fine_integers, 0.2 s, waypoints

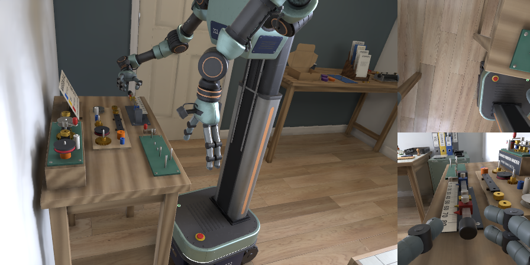R 362 -374 72, 17 97 -19, 98 -18 0, 42, tips 0 -30 145, 12 29 147, -12 29 147. L 411 361 167, 0 0 -100, 0 -100 0, 126, tips 0 75 145, 12 -74 147, -12 -74 147. Base. Camera 800 919 561, -50 -74 -45, -86 49 15
36209,-37418,7208,-14898,-12450,-12303,4180,0,-2986,14529,1151,2906,14668,-1151,2902,14677,41142,36147,16679,31415,-3,-40,12610,0,7514,14544,1152,-7409,14653,-1151,-7409,14653,0,0,0

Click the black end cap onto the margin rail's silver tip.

35913,-38981,10210,-14891,-12431,-12312,5875,0,-3876,14513,1151,3746,14652,-1152,3748,14659,41103,36134,16701,31414,-1,-34,12610,0,7515,14544,1152,-7409,14653,-1152,-7409,14653,3,-3,1
